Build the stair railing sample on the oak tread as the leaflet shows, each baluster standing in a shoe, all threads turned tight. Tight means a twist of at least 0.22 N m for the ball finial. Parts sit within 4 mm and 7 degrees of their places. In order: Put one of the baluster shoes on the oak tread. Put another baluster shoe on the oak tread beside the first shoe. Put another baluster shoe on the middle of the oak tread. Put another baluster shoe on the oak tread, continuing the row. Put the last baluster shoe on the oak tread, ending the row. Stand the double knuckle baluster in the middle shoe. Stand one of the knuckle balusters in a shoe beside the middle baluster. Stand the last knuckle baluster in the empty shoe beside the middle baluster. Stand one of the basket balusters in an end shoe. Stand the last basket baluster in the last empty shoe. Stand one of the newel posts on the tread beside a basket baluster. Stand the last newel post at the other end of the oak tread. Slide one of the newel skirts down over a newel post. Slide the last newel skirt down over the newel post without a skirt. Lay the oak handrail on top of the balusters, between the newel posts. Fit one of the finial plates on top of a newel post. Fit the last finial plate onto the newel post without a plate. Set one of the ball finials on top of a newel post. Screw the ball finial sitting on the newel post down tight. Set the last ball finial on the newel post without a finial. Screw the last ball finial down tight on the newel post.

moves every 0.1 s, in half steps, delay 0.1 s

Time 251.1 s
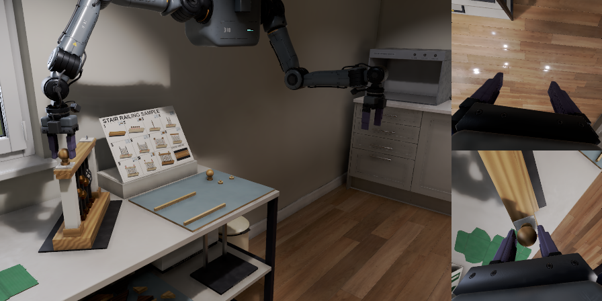C518 R372597538500600500600500503044e397470585 L654597640500600500575500566094e584553696

R500500500500398500500
R500500500500398500500
R500500500500398500500
R500500500500398500500
R500500500500400500500
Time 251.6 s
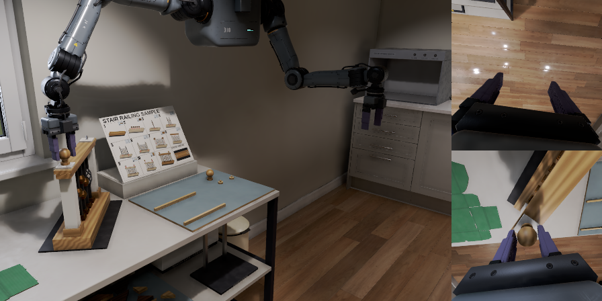C518 R372597538500600500554500584044e399469583 L654597640500600500575500566094e584553696

R500500500500400500500
R500500500499398498500
R500500500499398498500
R500500500500400500500
R500500500500400500500
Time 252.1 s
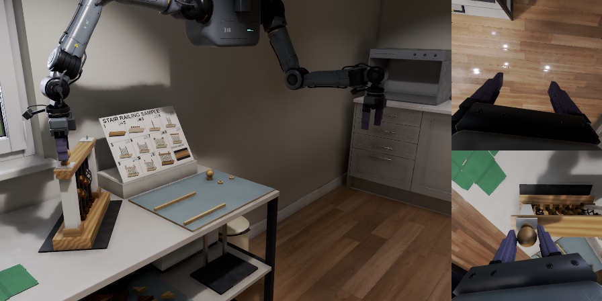C518 R372597538501600500461500592044e400468581 L654597640500600500575500566094e584553696

R500500500500398500500
R500498500498398501500
R500498500498398501500
R498500501500400500500
R500502500501400498500
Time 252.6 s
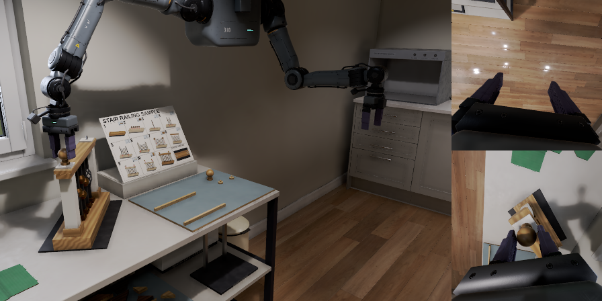C518 R372597538500600500402500520044e403467579 L654597640500600500575500566094e584553696

R500500500499398498500
R500500500500398500500
R500500500500400500500
R499500498500406500500
R499500498500442500500
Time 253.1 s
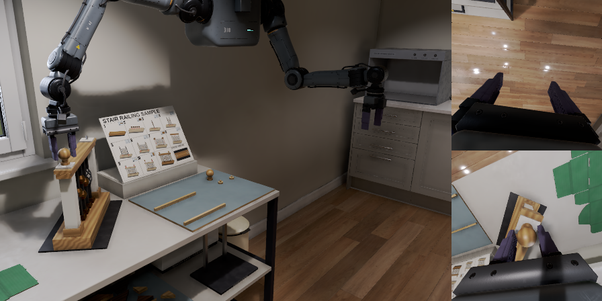C518 R373597538500600501427500431044e406467576 L654597640500600500575500566094e584553696

R500500500500480500500
hold
R498500501500500500482
R500500500
hold
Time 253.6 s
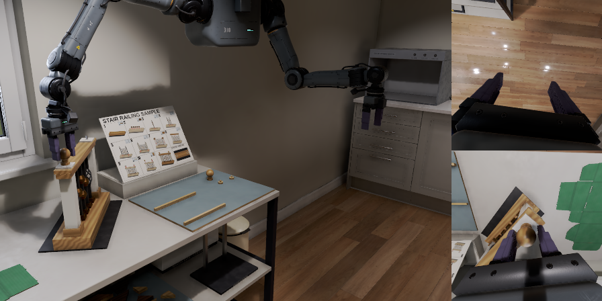C518 R372597538500600500448500414044e407467575 L654597640500600500575500566094e584553696

hold
hold
hold
R500500500500508500500
R500500500500548500500
R500500500500588500500
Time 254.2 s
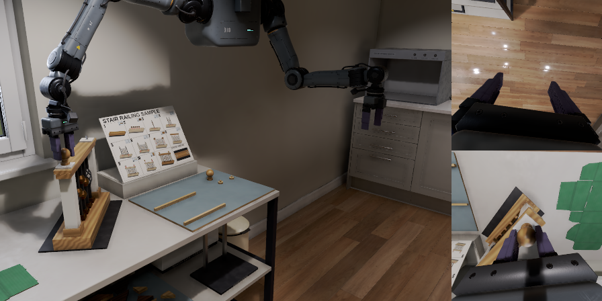C518 R373597538500600501446500416036e407467575 L654597640500600500575500566094e584553696

R500500500500606500500
R500500500500610500500
R500500500500610500500
R500500500500610500500
R500500500500608500500
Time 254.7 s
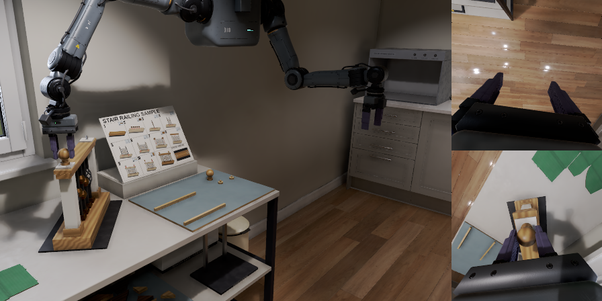C518 R373597538500600500400500495036e403467578 L654597640500600500575500566094e584553696

R500500500500610500500
R500500500500610500500
R499500498500610500500
R499500498500610500500
R500500500501608502500
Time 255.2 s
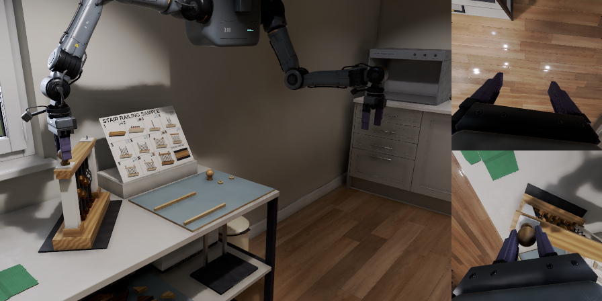C518 R373597538500600500446500584036e400468581 L654597640500600500575500566094e584553696

R500500500501608502500
R500500500500610500500
R500500500500610500500
R500500500500610500500
R500500500500610500500
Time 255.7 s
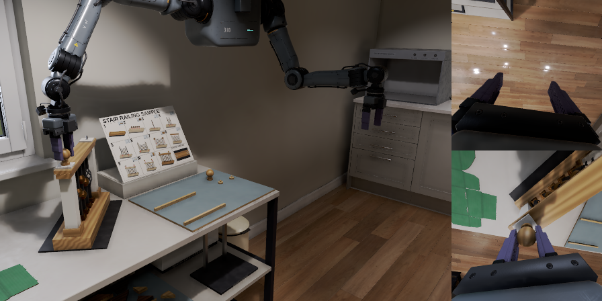C518 R373597538500600500554500584036e398469583 L654597640500600500575500566094e584553696

R500500500500610500500
R500500500500610500500
R500500500500610500500
R500500500500610500500
R500500500500610500500
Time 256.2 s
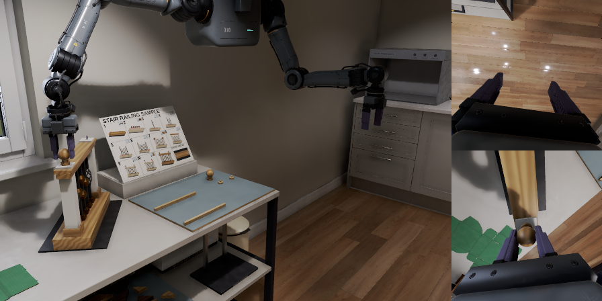C518 R373597538500600500600500506036e397470585 L654597640500600500575500566094e584553696

R500500500500610500500
R500500500500602500500
R500500500500562500500
R500500500500522500500
hold
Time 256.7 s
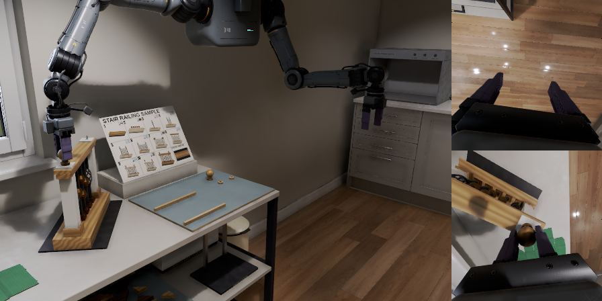C518 R373597538500600500567500426036e396471586 L654597640500600500575500566094e584553696

hold
R500500500500500500510
R500500500500500500508
hold
hold
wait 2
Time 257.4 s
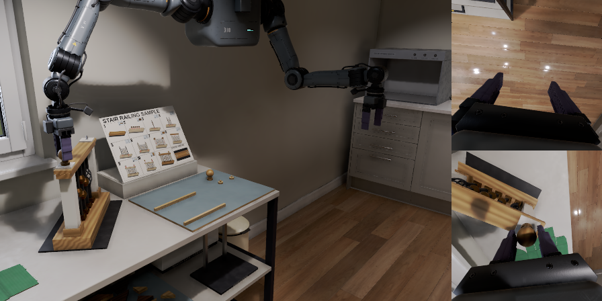C518 R373597538500600500565500424044e396471586 L654597640500600500575500566094e584553696

R500500500500492500500
R500500500500456500500
R500500500499418498500
R500500500499400498500
R499500498500398500500
